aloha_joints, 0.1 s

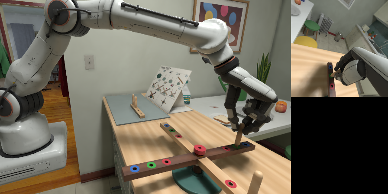R joints 32 34 70 -18 47 -5, 714 -405 144, -3 0 -100, 80 -60 -2, 3, tips 21 53 176, 34 77 178, 9 77 178, -14 61 80, -31 59 72. Torso joints 471. Base. Camera 247 -666 367, 42 86 -28, 90 -43 1
[0.561, 0.599, 1.216, -0.315, 0.824, -0.089, 0.02, 0.021, 0.053, 0.176, 0.034, 0.077, 0.178, 0.009, 0.077, 0.178, -0.014, 0.061, 0.080, -0.031, 0.059, 0.072, 0.471, 0.000, 0.000, 0.000]

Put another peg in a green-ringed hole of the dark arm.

[0.557, 0.615, 1.194, -0.335, 0.850, -0.088, 0.00, 0.021, 0.062, 0.174, 0.033, 0.072, 0.177, 0.009, 0.072, 0.176, -0.015, 0.061, 0.080, -0.031, 0.059, 0.072, 0.471, 0.000, 0.000, 0.000]
